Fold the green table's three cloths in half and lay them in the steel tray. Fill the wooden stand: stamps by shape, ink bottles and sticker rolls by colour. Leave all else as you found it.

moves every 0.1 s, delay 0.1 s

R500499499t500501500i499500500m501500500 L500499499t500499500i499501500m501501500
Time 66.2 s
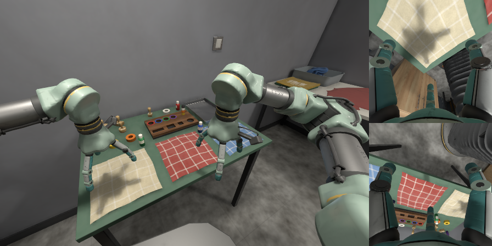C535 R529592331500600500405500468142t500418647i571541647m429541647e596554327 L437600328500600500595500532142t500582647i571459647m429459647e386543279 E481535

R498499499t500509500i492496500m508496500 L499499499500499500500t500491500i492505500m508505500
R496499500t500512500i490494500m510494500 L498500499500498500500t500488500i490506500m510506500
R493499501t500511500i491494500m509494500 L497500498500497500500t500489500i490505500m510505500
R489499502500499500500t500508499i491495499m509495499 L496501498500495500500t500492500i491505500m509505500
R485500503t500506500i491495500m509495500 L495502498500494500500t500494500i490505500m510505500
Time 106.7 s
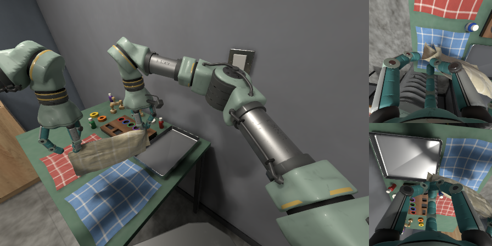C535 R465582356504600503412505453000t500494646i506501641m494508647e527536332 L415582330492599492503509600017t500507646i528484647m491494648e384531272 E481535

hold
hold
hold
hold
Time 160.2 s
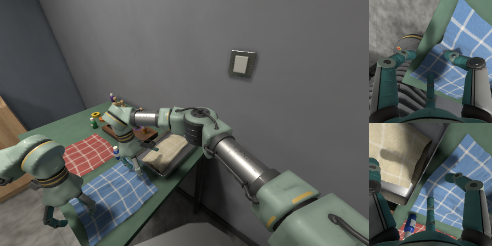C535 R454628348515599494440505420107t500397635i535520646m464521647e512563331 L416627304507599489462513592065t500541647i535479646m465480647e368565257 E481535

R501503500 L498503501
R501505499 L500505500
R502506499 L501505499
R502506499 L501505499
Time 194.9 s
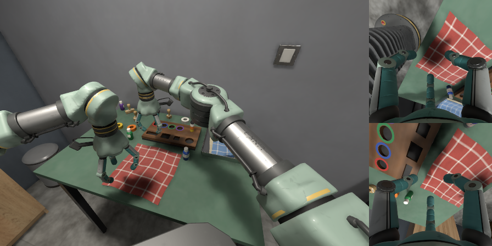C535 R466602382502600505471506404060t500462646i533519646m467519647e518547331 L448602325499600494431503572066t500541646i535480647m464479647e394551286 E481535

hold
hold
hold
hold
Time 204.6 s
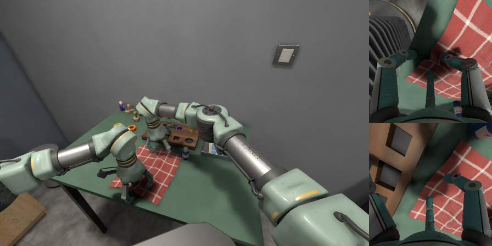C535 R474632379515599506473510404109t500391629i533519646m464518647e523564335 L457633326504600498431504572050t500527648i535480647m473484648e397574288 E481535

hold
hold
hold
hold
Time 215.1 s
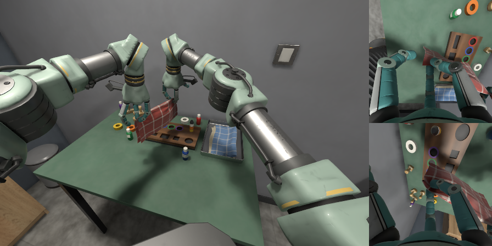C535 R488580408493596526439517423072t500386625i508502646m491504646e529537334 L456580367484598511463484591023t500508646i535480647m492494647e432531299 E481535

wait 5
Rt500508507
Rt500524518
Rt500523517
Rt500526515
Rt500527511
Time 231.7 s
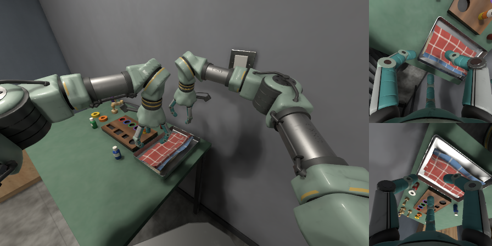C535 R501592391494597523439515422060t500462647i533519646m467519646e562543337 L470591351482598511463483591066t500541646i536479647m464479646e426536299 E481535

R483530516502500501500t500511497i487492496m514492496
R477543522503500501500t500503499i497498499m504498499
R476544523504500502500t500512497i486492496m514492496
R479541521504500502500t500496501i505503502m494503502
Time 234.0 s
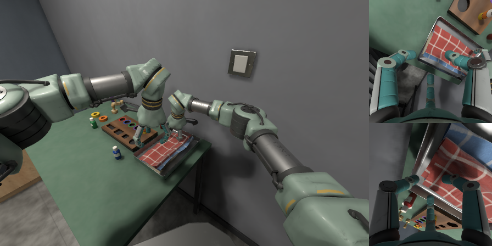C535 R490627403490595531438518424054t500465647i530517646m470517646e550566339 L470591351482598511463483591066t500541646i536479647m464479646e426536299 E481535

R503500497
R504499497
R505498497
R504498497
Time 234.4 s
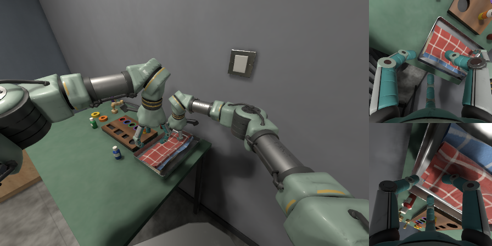C535 R491627403490595531438518424054t500465647i530517646m470517646e551566339 L470591351482598511463483591066t500541646i536479647m464479646e426535299 E481535

R505498497
R505498497
R505498497
hold
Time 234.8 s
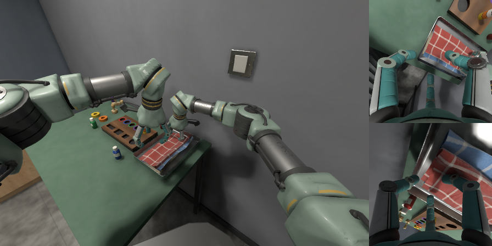C535 R492627402490595531438518424054t500465647i530517646m470517646e553566339 L470591351482598511463483591066t500541646i536479647m464479646e426536299 E481535

hold
hold
hold
R496499496
R494499495
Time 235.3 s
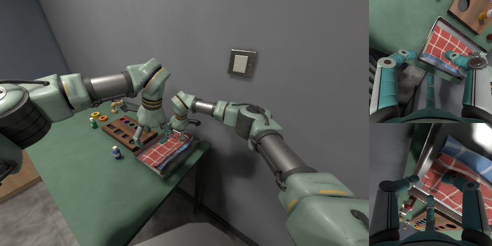C535 R493627402490595531438518424054t500465647i530517646m470517646e554566339 L470591351482598511463483591066t500541646i536479647m464479646e426536299 E481535

R494500495
R496501496
R498501497
R499501498
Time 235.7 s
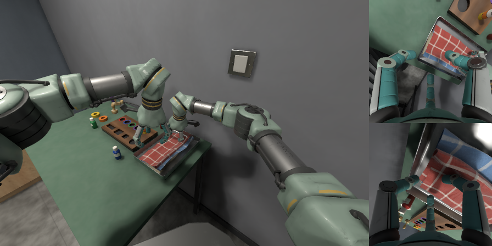C535 R491628401490595531438518424054t500465647i530517646m470517646e553567339 L470591351482598511463483591066t500541646i536479647m464479646e426536299 E481535

hold
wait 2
R501499497
R502499497
R504498497i500500501
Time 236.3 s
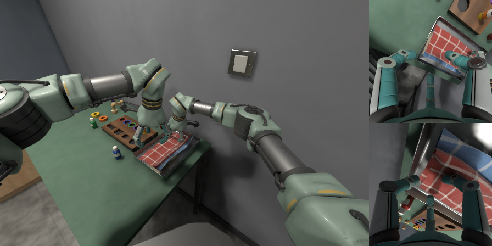C535 R491628401490595531438518424054t500465647i530517646m470517646e553567339 L470591351482598511463483591066t500541646i536479647m464479646e426536299 E481535

R504498497
R504498496
R504499496
R504499496i501501500
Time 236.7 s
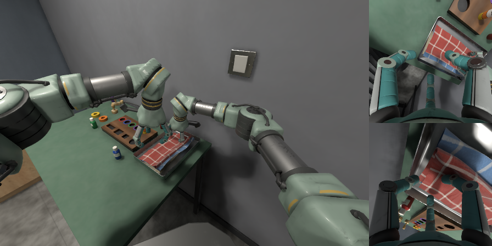C535 R493628400490595531438518424053t500465647i529517647m470517646e555567339 L470591351482598511463483591066t500541646i536479647m464479646e426536299 E481535

R504499497i502501500
hold
hold
R500498498
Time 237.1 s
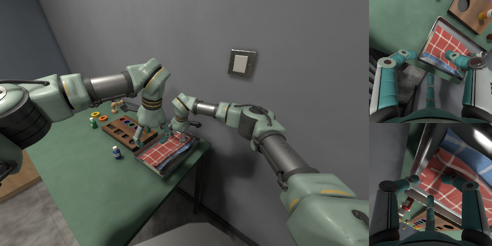C535 R494628400490595531438518424053t500465647i530518647m470517646e556567339 L470591351482598511463483591066t500541646i536479647m464479646e426536299 E481535

hold
Ri502500500
hold
R500497499i502500500
R500495499
R500493499
R499492498
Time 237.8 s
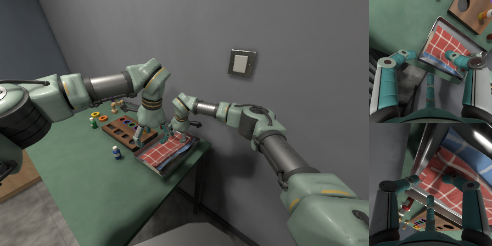C535 R494628400490595531438518424054t500465647i531517646m470517646e556566339 L470591351482598511463483591066t500541646i536479647m464479646e426536299 E481535

R500492498i499500500
R501493497
R503495497
R504496496
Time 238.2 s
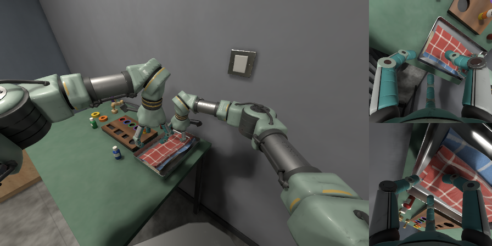C535 R494626399490595531438518424054t500465647i531517646m470517646e557565339 L470591351482598511463483591066t500541646i536479647m464479646e426536299 E481535

R505497496
R506497495
R506497495
R506497495
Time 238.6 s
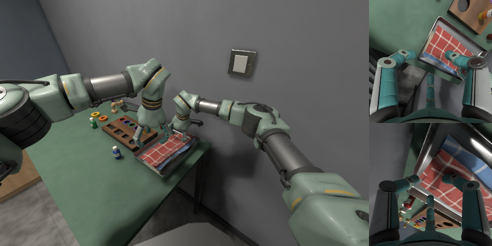C535 R496625399490595531438518424054t500465647i531517646m470517646e559565339 L470591351482598511463483591066t500541646i536479647m464479646e426536299 E481535

R505497496
R505498496
R505498496
R505498496
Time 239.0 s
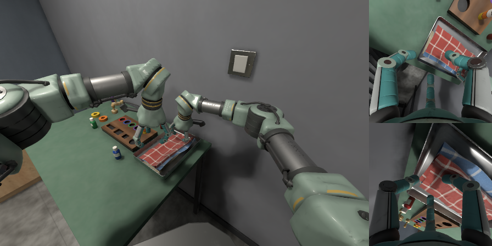C535 R498625397490595531438518424054t500465647i530517646m470517646e562565338 L470591351482598511463483591066t500541646i536479647m464479646e426536299 E481535

R505498496
R505498496
R504498496
R503498497
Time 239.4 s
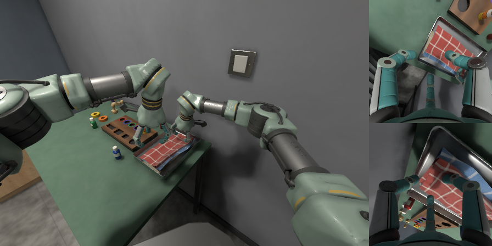C535 R500625397490595531438518424054t500465647i530517646m470517646e564565338 L470591351482598511463483591066t500541646i536479647m464479646e426536299 E481535

hold
hold
hold
R501499498
R502499497
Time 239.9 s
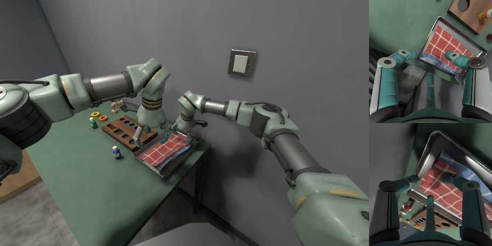C535 R500625396490595531438518424054t500465647i530517646m470517646e565565338 L470591351482598511463483591066t500541646i536479647m464479646e426536299 E481535

R503499496
R504499496
R504499496
R504499497
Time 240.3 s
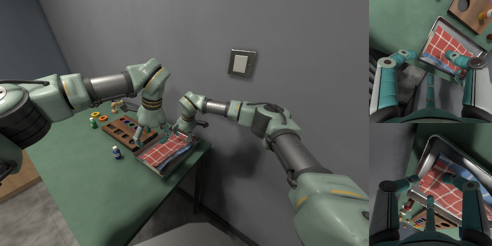C535 R502625396490595531438518424054t500465647i530517646m470517646e566565338 L470591351482598511463483591066t500541646i536479647m464479646e426536299 E481535

R504499497
R504498496
R504498496
R504498496
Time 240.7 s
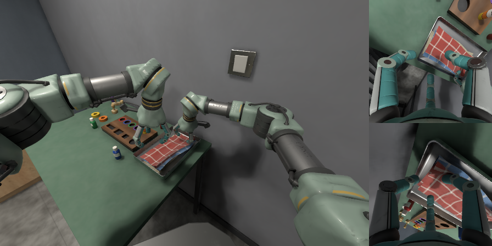C535 R503625395490595531438518424054t500465647i530517646m470517646e568565337 L470591351482598511463483591066t500541646i536479647m464479646e426536299 E481535

hold
R501499498
hold
hold
R499492499
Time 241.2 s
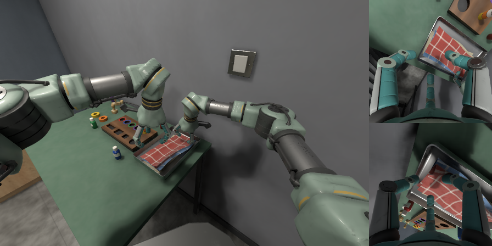C535 R504625394490595531438518424054t500465647i530517646m470517646e569565337 L470591351482598511463483591066t500541646i536479647m464479646e426536299 E481535

R499485499
R498478500
R498475499
R498472498499500500500
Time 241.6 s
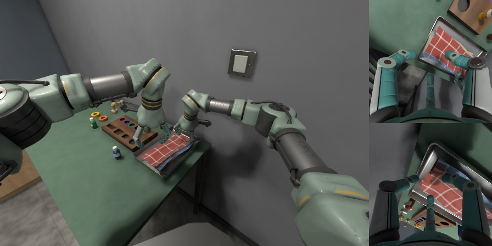C535 R504621395490595531438518424054t500465647i530517646m470517646e569562337 L470591351482598511463483591066t500541646i536479647m464479646e426536299 E481535

R498470497498500499500
R497467496497500498500
R496465494497500498500
R495462491497500498500
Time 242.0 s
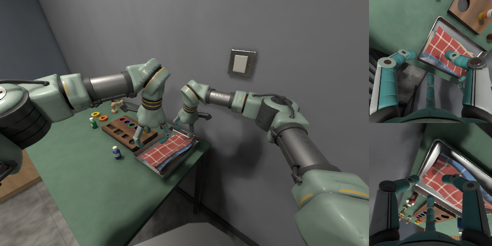C535 R503611394491595528438517423054t500465647i530517646m470517646e567555338 L470591351482598511463483591066t500541646i536479647m464479646e426536299 E481535

R495460489497500498500
R494457488497500498500
R494455487497500498500
R493453485497500498500
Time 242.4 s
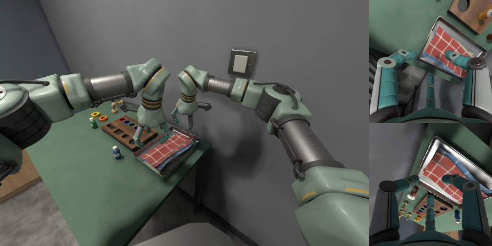C535 R502598391493597525439516423054t500465647i530517646m470517646e564546337 L470591351482598511463483591066t500541646i536479647m464479646e426536299 E481535

R494453484497500499500
R495465488497500499500
hold
hold
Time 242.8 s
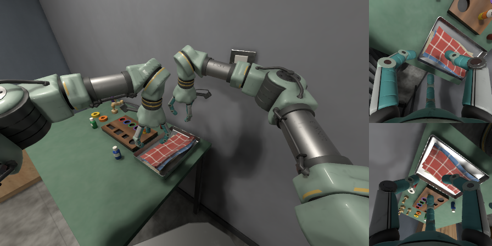C535 R500585387494597522439514422054t500465647i530517646m470517646e562538336 L470591351482598511463483591066t500541646i536479647m464479646e426536299 E481535

hold
hold
hold
B499503500
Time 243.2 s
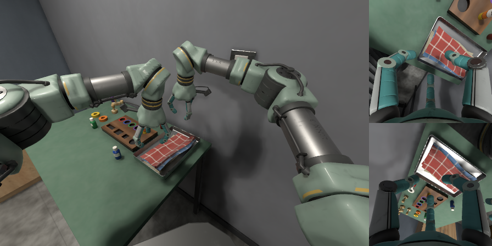C535 R500584387494598521439513422054t500465647i530517646m470517646e561537336 L470591351482598511463483591066t500541646i536479647m464479646e426536299 E481535

B498511500
R498498497 B496523501
B494536501
B492546502
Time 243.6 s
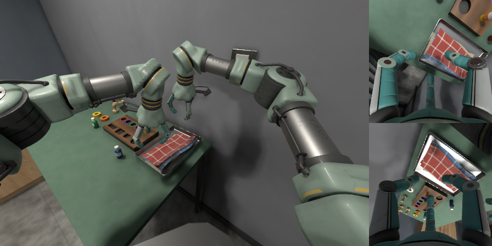C535 R499585386494598521439513422054t500465647i530517646m470517646e556537333 L469591350482598510463483592066t500541646i536479647m464479646e421535296 E481535

B490554502
B489560503
B488564502
B489564502
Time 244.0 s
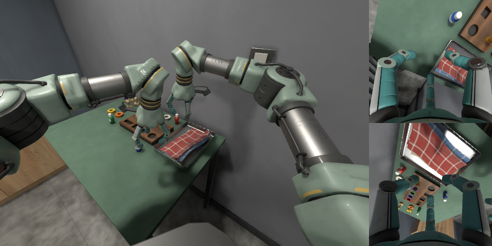C535 R499584386494598521439514422054t500465647i530517646m470517646e558537334 L469591350482598511463483591066t500541646i536479647m464479646e422535297 E481535

B489562502
B490557503
B491551502
B492542502
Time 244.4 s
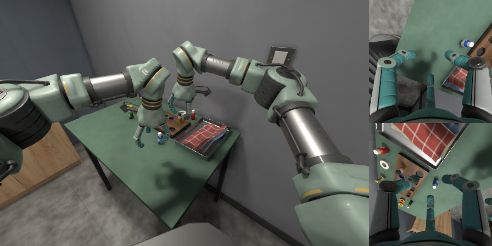C535 R500584387495598521439514422054t500465647i530517646m470517646e560538335 L470591351483598511463483591066t500541646i536479647m464479646e425536298 E481535

B494531501
B497519501
hold
B504504501
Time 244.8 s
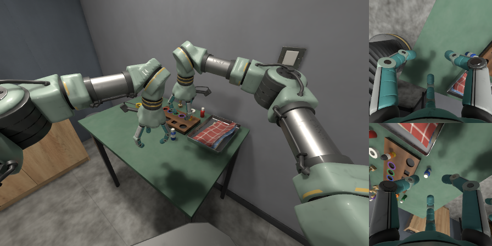C535 R500584387495598522439514422054t500465647i530517646m470517646e563538337 L471591351483598511463483591066t500541646i536479647m464479646e428536300 E481535

B511507503
B519513505
B527518508
B534523510
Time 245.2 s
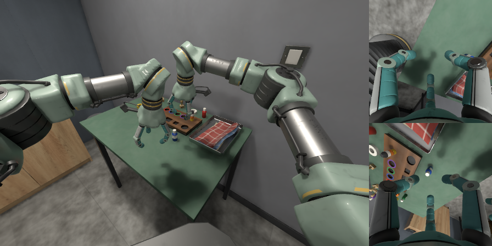C535 R499584387494597521439513422054t500465647i530517646m470517646e556538338 L469591351482598511463483591066t500541646i536479647m464479646e422536300 E481535

B539526511
B543529512
B547531513
B549533514
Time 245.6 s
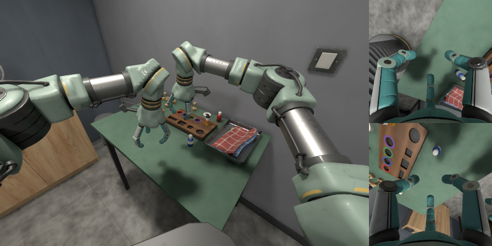C535 R499584387494598521439513422054t500465647i530517646m470517646e558538338 L470591351482598511463483591066t500541646i536479647m464479646e423536301 E481535

B550534515
B550535515
B549534514
B547532513
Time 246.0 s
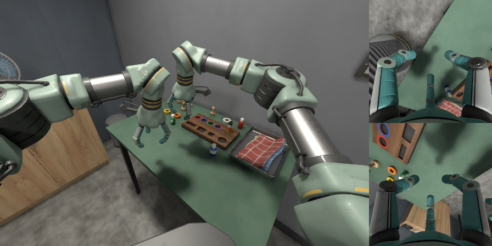C535 R499584387494598521439513422054t500465647i530517646m470517646e558537338 L470591351482598511463483591066t500541646i536479647m464479646e423536300 E481535

B543529513
B539526512
B533522510
B527518507
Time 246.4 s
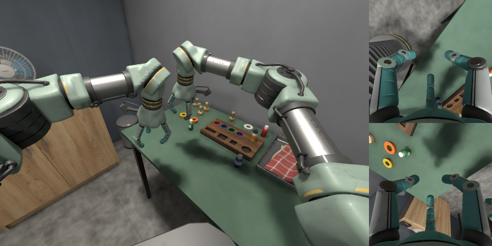C535 R500584386494598521439513422054t500465647i530517646m470517646e560537336 L470591350483598511463484592066t500541646i536479647m464479646e425535299 E481535

B519513505
B512508503
hold
B505501501
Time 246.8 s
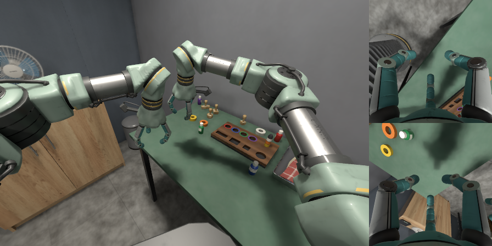C535 R500584386495598521439514422054t500465647i530517646m470517646e563537335 L470591350483598511463484592066t500541646i536479647m464479646e427535298 E481535

B511502501
B519505502
B527508503
B534510504
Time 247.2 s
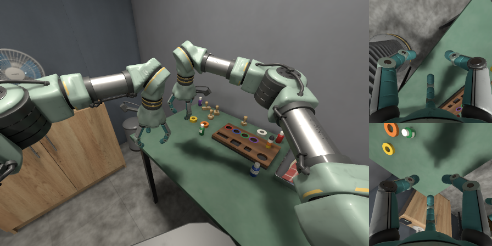C534 R499584387494597522439513422054t500465647i530517646m470517646e560538337 L469591351482598511463483591066t500541646i536479647m464479646e425536300 E481535

B540511504
B544511505
B547512505
B549513506
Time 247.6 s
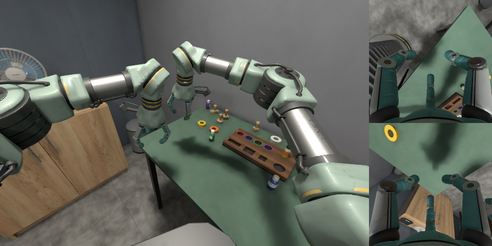C535 R500584387494598521439513422054t500465647i530517646m470517646e560538338 L470591351482598511463483591066t500541646i536479647m464479646e425536301 E481535

B550514506
B550514506
B549514505
B546513505
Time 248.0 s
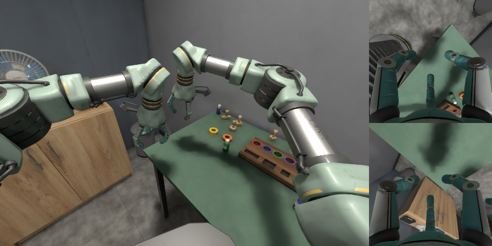C535 R500584387494598521439513422054t500465647i530517646m470517646e561538336 L470591351482598511463483591066t500541646i536479647m464479646e426536299 E481535

B543511505
B538510504
B532509503
B525507503
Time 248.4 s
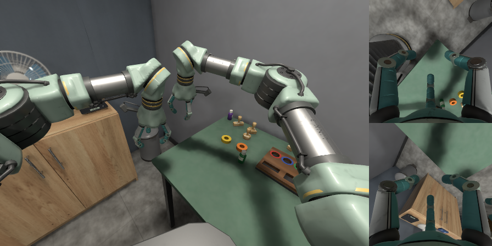C535 R500584386494598521439513422054t500465647i530517646m470517646e561537336 L470591350482598511463484592066t500541646i536479647m464479646e426535299 E481535

B518505503
B510503501
hold
hold
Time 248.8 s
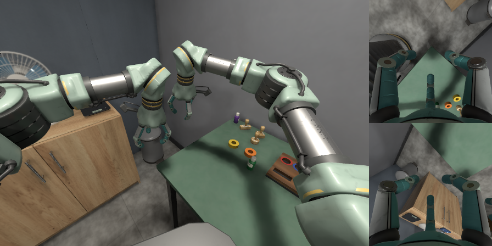C535 R500584386494598521439513422054t500465647i530517646m470517646e563537335 L470591350483598511463484592066t500541646i536479647m464479646e427535298 E481535

hold
hold
hold
hold
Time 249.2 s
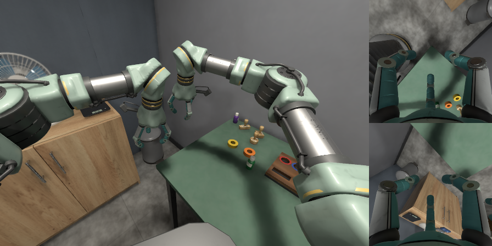C535 R500584387494598521439513422054t500465647i530517646m470517646e561538336 L470591351482598511463483591066t500541646i536479647m464479646e426536299 E481535

hold
hold
hold
hold
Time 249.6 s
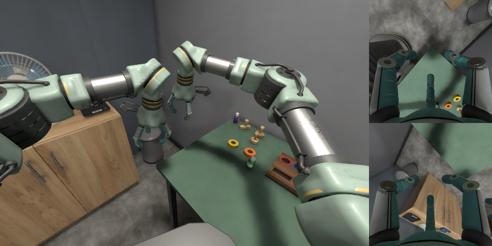C535 R500584387494598521439513422054t500465647i530517646m470517646e561537336 L470591351482598511463483591066t500541646i536479647m464479646e426536299 E481535

hold
E499500
E486500
E459500
E425500
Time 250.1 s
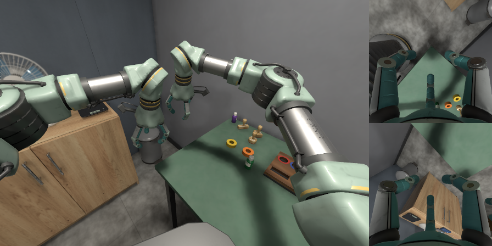C535 R495584387494598521441513420054t500465647i530517646m470517646e558538337 L466591350482598510461483590066t500541646i536479647m464479646e424536297 E480535

E395499
E381499
E384499
E407500
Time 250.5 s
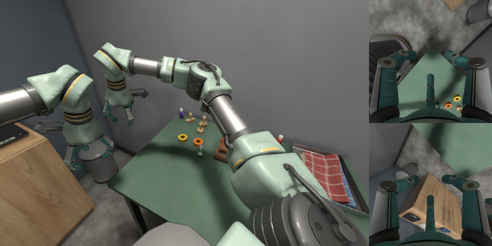C535 R421584365485598516485513402054t500465647i530517646m470517646e500538352 L413591319479598501423483561066t500541646i536479647m464479646e401536253 E452534

E441500
hold
hold
hold
